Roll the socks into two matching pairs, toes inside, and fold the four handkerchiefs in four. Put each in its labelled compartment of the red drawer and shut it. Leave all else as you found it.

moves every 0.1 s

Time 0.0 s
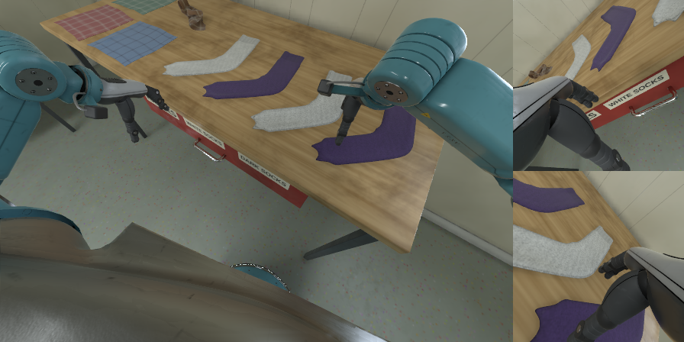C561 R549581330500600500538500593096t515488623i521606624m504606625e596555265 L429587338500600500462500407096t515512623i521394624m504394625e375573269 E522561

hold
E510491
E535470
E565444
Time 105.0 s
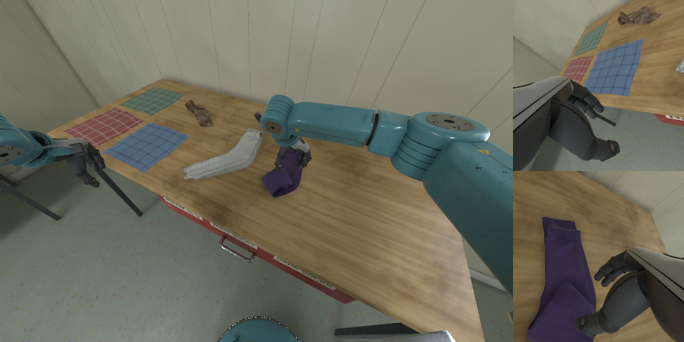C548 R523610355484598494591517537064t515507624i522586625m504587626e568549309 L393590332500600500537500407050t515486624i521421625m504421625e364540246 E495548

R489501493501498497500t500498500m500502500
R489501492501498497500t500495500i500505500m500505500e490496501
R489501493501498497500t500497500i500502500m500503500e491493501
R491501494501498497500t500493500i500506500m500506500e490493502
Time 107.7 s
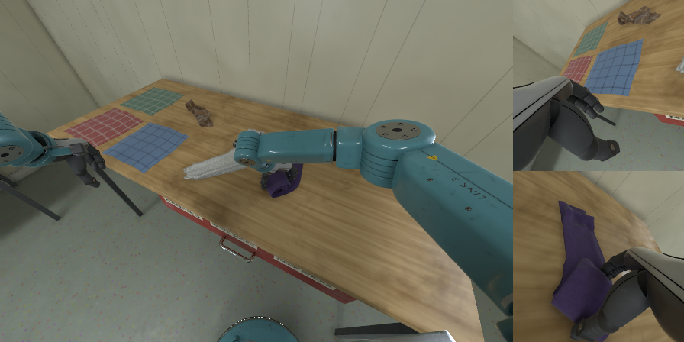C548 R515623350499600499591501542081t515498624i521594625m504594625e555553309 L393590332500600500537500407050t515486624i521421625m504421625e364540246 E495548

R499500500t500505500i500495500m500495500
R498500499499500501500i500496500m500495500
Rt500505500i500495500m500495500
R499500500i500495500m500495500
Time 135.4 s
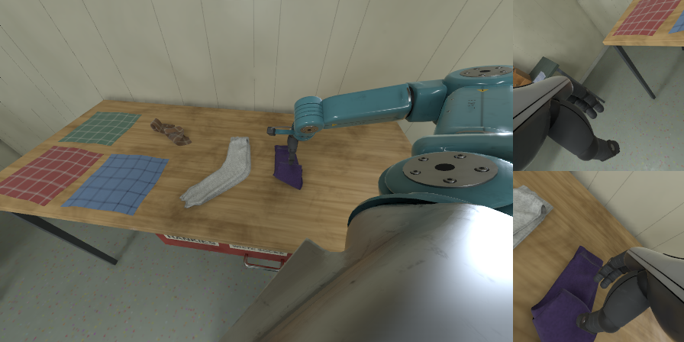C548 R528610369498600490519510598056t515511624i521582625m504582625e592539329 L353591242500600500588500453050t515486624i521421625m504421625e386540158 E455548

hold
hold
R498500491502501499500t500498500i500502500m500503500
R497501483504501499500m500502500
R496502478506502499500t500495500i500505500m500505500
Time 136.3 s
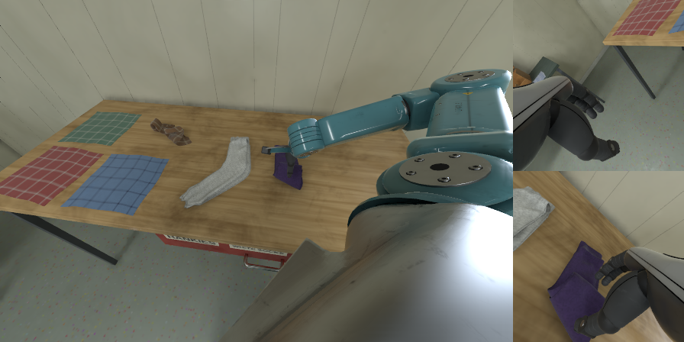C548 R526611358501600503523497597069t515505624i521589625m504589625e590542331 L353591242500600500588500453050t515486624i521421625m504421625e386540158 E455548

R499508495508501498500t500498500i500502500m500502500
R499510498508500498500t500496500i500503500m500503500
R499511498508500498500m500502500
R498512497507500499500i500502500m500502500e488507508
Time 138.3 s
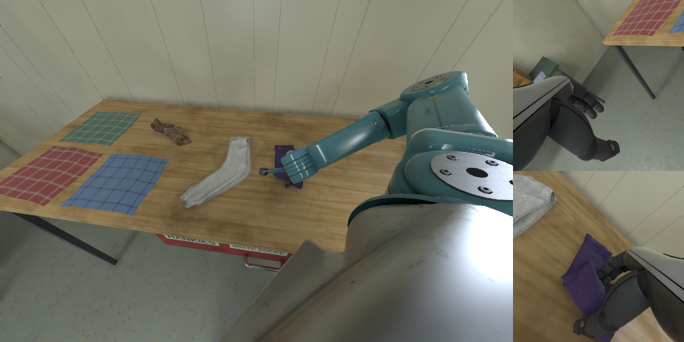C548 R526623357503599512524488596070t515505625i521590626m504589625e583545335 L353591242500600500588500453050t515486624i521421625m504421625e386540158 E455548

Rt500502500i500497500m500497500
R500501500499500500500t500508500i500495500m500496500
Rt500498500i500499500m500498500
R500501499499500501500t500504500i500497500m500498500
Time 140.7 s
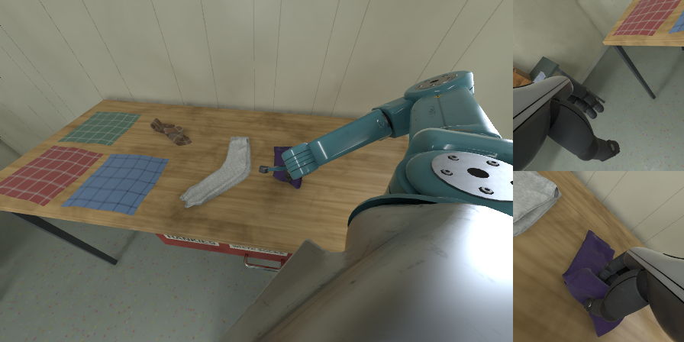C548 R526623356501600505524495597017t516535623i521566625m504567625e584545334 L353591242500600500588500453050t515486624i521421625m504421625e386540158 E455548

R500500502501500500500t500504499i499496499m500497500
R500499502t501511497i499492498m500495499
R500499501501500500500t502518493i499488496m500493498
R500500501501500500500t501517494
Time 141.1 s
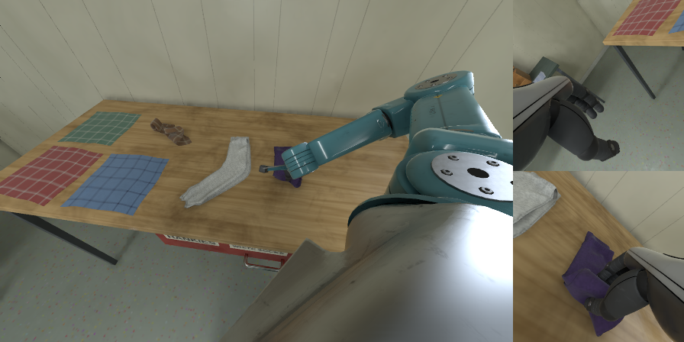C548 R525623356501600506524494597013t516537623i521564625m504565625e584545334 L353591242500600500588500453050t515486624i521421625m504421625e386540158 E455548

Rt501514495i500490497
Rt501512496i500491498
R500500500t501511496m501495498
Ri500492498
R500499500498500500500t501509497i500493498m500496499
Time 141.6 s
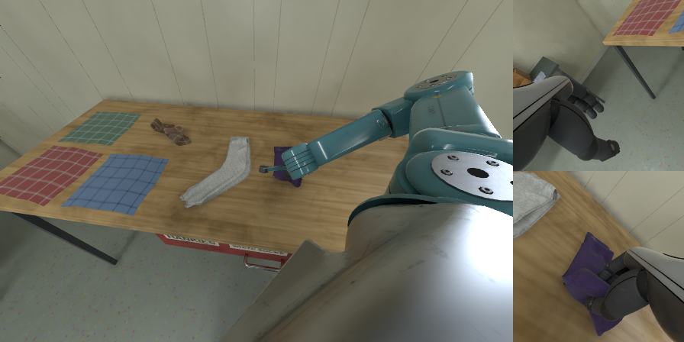C548 R526623356501600506524493597013t516537623i521564625m504565625e584545335 L353591242500600500588500453050t515486624i521421625m504421625e386540158 E455548

R500497501494499501500t501508498i500494498
R500495502491498502500t500507498m500497499
R500494503489498502500t500507498i499495499
R501494503488499503500t500506498
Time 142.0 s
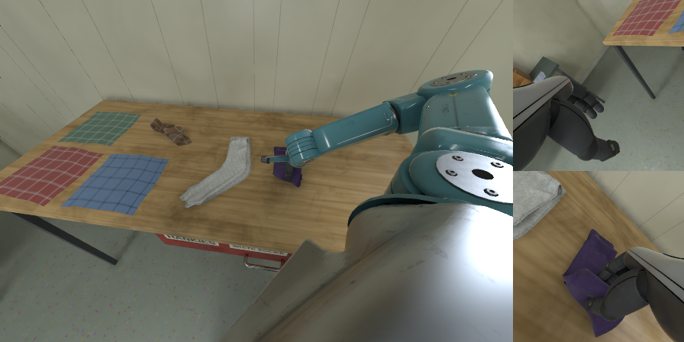C548 R526621357499600492522508597014t516536623i521564625m504565625e588543332 L353591242500600500588500453050t515486624i521421625m504421625e386540158 E455548

R501494504487499503500i500496499
R501494504486498503500t500505499i500496499m500498500
R500494504485497503500t500505499i500497499
R500495504484497503500t500505499
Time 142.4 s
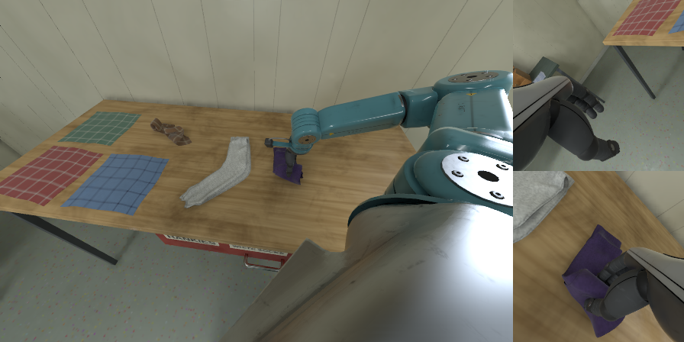C548 R526618357495596471518529594015t516535624i521564625m504565625e591541329 L353591242500600500588500453050t515486624i521421625m504421625e386540158 E455548

R501496505484497503500t500504499
R501496507484497503500t500503499i500498500
R500497507483497502500t500502500i500499500m500499500
R500497508483496502500
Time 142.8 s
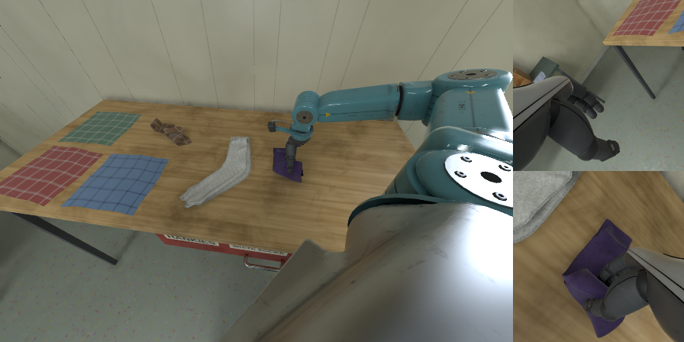C548 R526616359493585449513552585016t516533625i521565625m504564625e590541331 L353591242500600500588500453050t515486624i521421625m504421625e386540158 E455548

R500498508483496502500t500502500i500499500
R500499508483497502500
R500501507483497502500
R500502507484497502500
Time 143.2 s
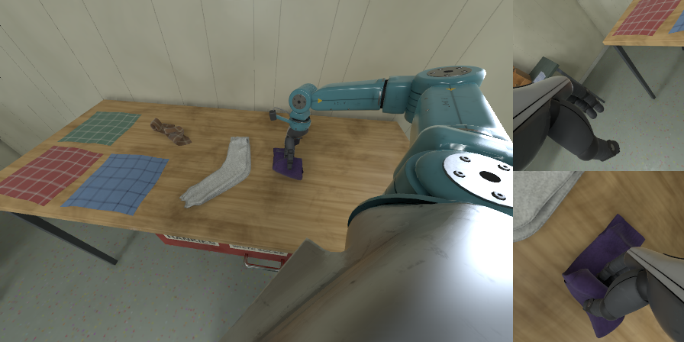C548 R526615362494570428507572569017t516533625i521565626m504564625e584541335 L353591242500600500588500453050t515486624i521421625m504421625e386540158 E455548

R500503508484496501500
R500504508485496500500
R500505507485497500500
R501505507486497500500e471505513
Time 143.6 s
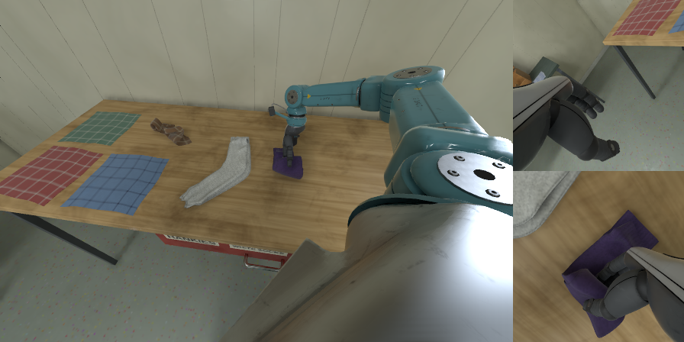C548 R526617364497551414503586551017t516533625i521565626m504564625e573544341 L353591242500600500588500453050t515486624i521421625m504421625e386540158 E455548

R500505507487497500500
R500505507489497500500
R500506506490498500500
R500505505492498501500
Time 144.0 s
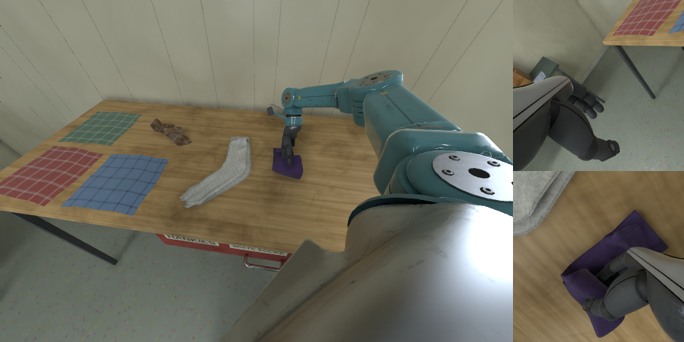C548 R526618367500536407500593536017t516533625i521565626m504564625e561548345 L353591242500600500588500453050t515486624i521421625m504421625e386540158 E455548

hold
R500501500499500500500
hold
hold
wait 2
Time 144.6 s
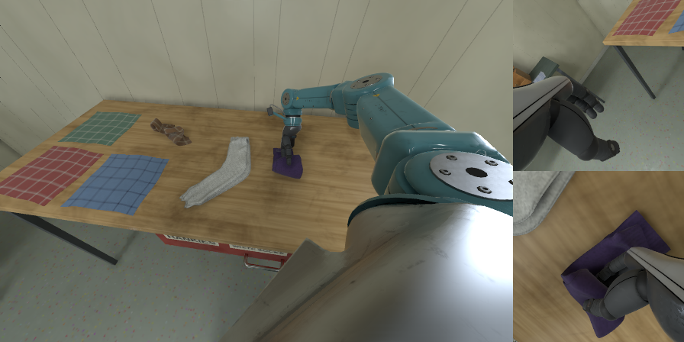C548 R526619367500535406500594535016t516533625i521565626m504563625e558549346 L353591242500600500588500453050t515486624i521421625m504421625e386540158 E455548

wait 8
R500500501502500500500
R500500502505500500500t499501499
R501500502508500500500t499498499i500499500m500501500
R500500502509500500500t499497500
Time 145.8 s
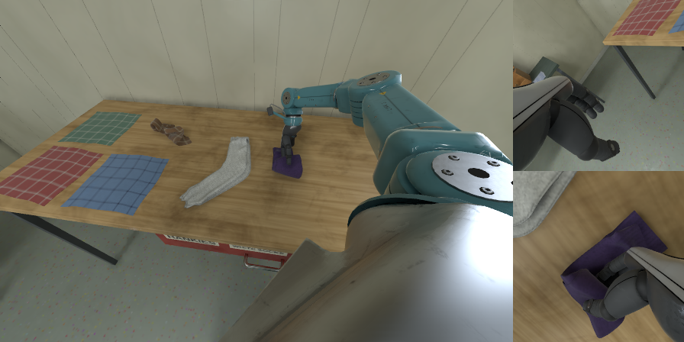C548 R526619368500541409500591541018t515532625i521565626m504564625e561548345 L353591242500600500588500453050t515486624i521421625m504421625e386540158 E455548

R500499503509500500500t500497500i500501500m500501500
R500499503510500500500t500497500m500502500
R500499503511500501500m500502500
R500499503511500501500t500498499i500501499m500502499
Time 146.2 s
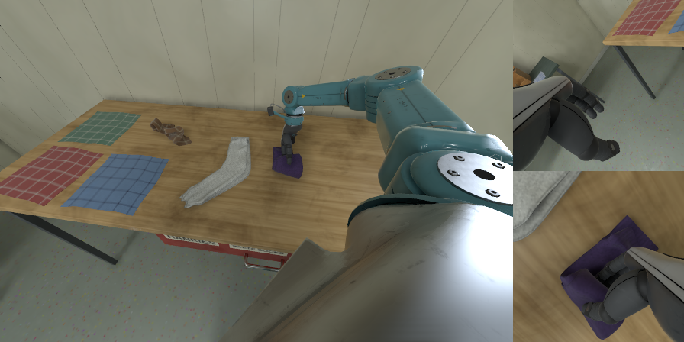C548 R526619369500554416500584554024t515527625i521566626m504566625e568545343 L353591242500600500588500453050t515486624i521421625m504421625e386540158 E455548

R500499504511500500500t500498500m500501500
R500499504512500500500t500498500i500502500m500502500
R500500504512500500500t500499500
R500500504512500500500t500499500i500502500m500502500
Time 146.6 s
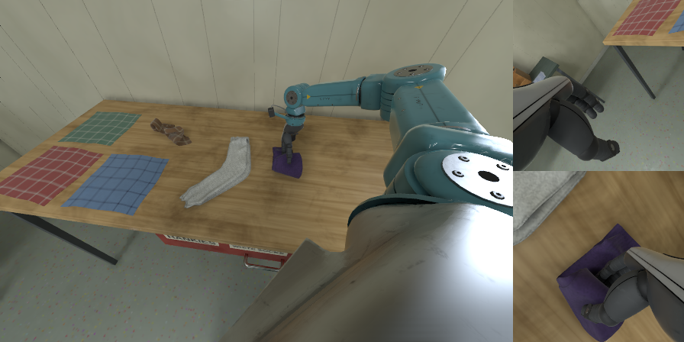C548 R526619372500568427500573568028t515525625i521568625m504568625e574543341 L353591242500600500588500453050t515486624i521421625m504421625e386540158 E455548

R500500504512500500500
R500500504513500500500t500498500i500502500m500502500
R500499505513500501500
R500499506512500501500t500498500i500502500m500502500
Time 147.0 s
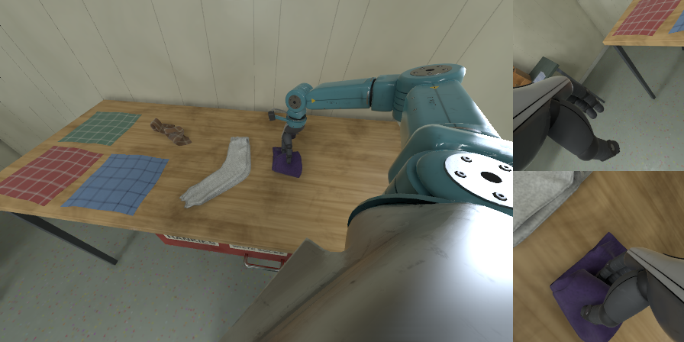C548 R526620374500580441500559580032t515524624i521570625m504570625e579542338 L353591242500600500588500453050t515486624i521421625m504421625e386540158 E455548

R500500507512500500500
R499500506513500500500t500498500i500502500m500502500
R500500505512500500500i500502500
R500500504512500500500t500498500i500502500m500502500
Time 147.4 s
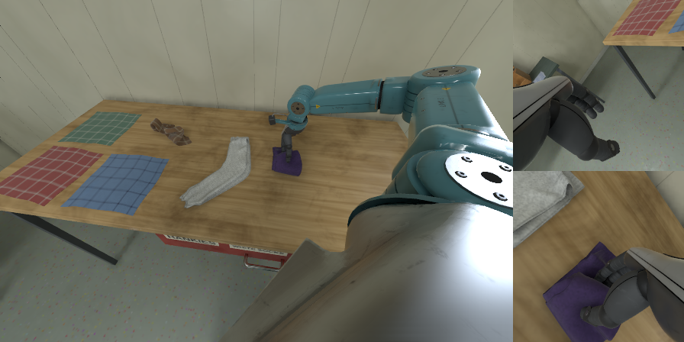C548 R526620377500590456500544590036t515522624i521572625m504572625e583542336 L353591242500600500588500453050t515486624i521421625m504421625e386540158 E455548

R500501503512500500500t501498500i500502500m500502500
R500500501511500500500t501498500i500502500m500502500
R500496499510500500500t500496500i500504500m500504500
R500491499510500501500t500498500i500502500m500502500
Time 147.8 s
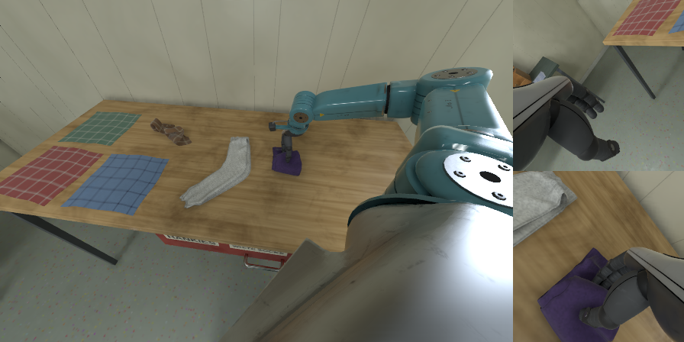C548 R526619378500596472500528596041t515519624i521575625m504575625e586542333 L353591242500600500588500453050t515486624i521421625m504421625e386540158 E455548

R500484499510500501500t500494500i500505500m500505500
R501480498509500500500t500498500i500502500m500502500
R500478498508500500500t500494500i500506500m500506500
R500480499507500500500i500504500
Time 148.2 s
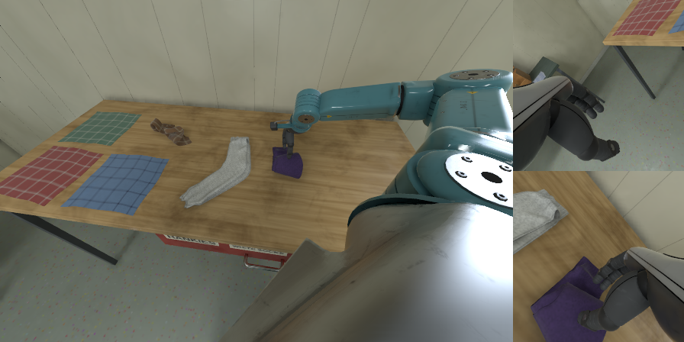C548 R526612378500599485499515599050t515515624i521579625m504579625e591541330 L353591242500600500588500453050t515486624i521421625m504421625e386540158 E455548

R500488500
R500496500
hold
hold
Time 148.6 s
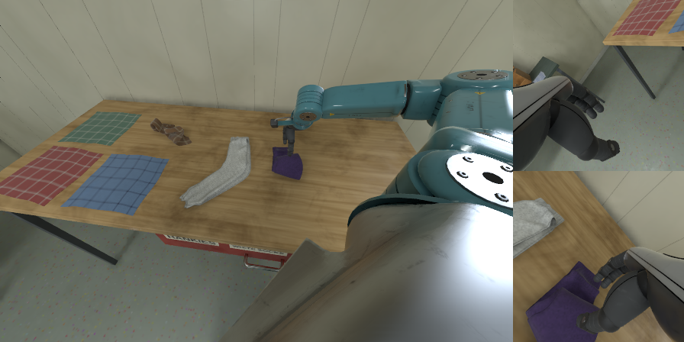C548 R526609378500599489500511599056t515511624i521582625m504583625e592541329 L353591242500600500588500453050t515486624i521421625m504421625e386540158 E455548

hold
hold
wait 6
R500501495502501500500t500497500i500503500m500502500
R500502489503502500500t500498500i500502500
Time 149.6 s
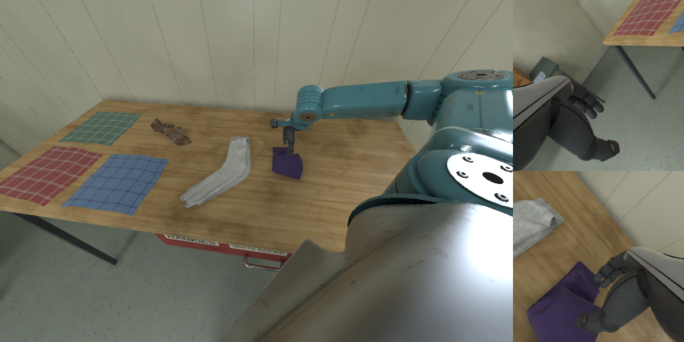C548 R526609378500599489500511599057t515511624i521583625m504583625e592541329 L353591242500600500588500453050t515486624i521421625m504421625e386540158 E455548

R500502486504503500500t500495500i500505500m500505500
R500503485504503500500t500498500i500502500m500502500
R500504485504503499500t500494500i500506500m500506500
R501505486505503499500t500497500i500502500m500502500
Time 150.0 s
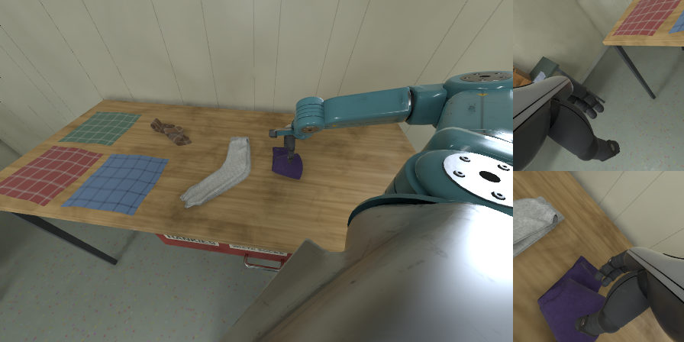C548 R526610372500600495504505600066t515507625i521587625m504587625e593541328 L353591242500600500588500453050t515486624i521421625m504421625e386540158 E455548

R500507488505504500500t500493500i500507500m500507500
R500507490505504500500t501497500i500502500m500502500
R500507493506503500500t501493500i500507500m500507500
R500508496506502499500t500497500i500503500m500503500
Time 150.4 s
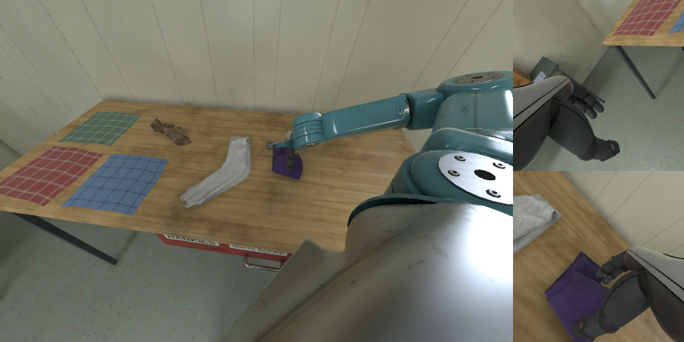C548 R526613368500600504509496599077t515501625i521593625m504593626e592541328 L353591242500600500588500453050t515486624i521421625m504421625e386540158 E455548

R500510498506501499500t500496500i500505500m500505500
R499511498506500499500t500497500
R500511498506500500500
R500511499506500500500t500500499i500499500
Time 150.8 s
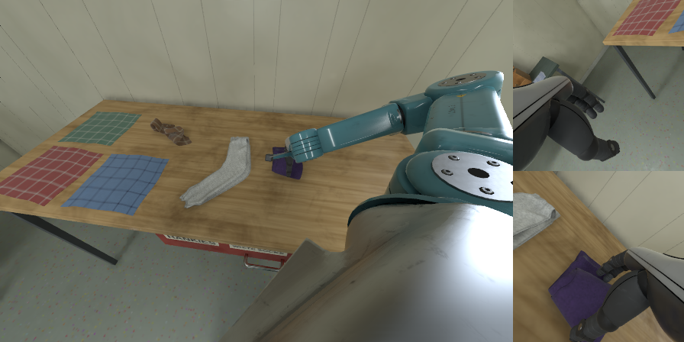C548 R526617367501599513510487599087t515496625i521598625m504597626e590543330 L353591242500600500588500453050t515486624i521421625m504421625e386540158 E455548

R500511500502500500500t500506501i499496501m500498500
R500510501498500500500t500501500i500498500
R500510501496500500500t500505501i500497500
R500508501496500500500t500511501i500493501m500497500
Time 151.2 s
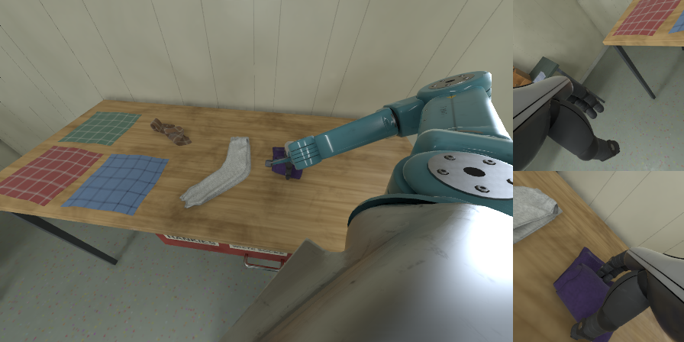C548 R526622367501599513510487599081t515499625i521595626m504596625e588544332 L353591242500600500588500453050t515486624i521421625m504421625e386540158 E455548

R500505501t500501500i500499500m500499500
Rt500506500i500496500m500497500
Rt500493499i500504499m500501500
Ri500504499m501501500
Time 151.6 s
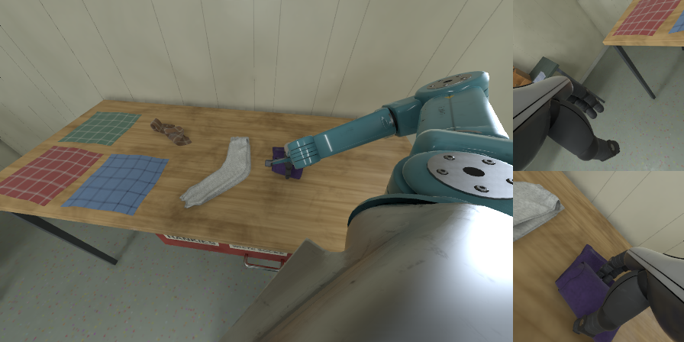C548 R526623368501599511510489599073t515505625i521592626m504594625e588544332 L353591242500600500588500453050t515486624i521421625m504421625e386540158 E455548

Ri500505499
Ri500501500
Rt500502500i500497501m500499500
Rt500508501i500493501m500497500
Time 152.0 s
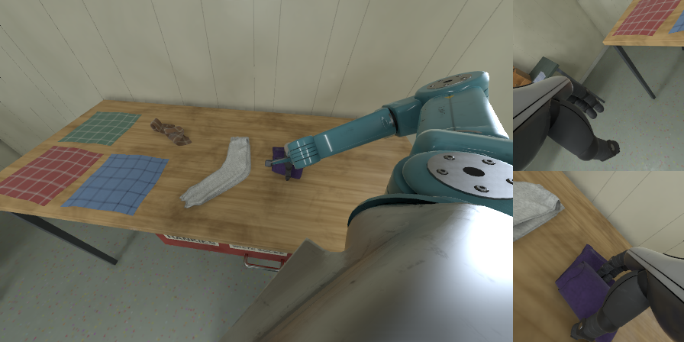C548 R526623368501599511510489599080t515500625i521595626m504595625e588544332 L353591242500600500588500453050t515486624i521421625m504421625e386540158 E455548

R500501500499500500500t500501500i500499500m500499500
Rt500510500i500493500m500496500
R500501500499500500500t500498499i500499500
R500501499t500503500i500496500
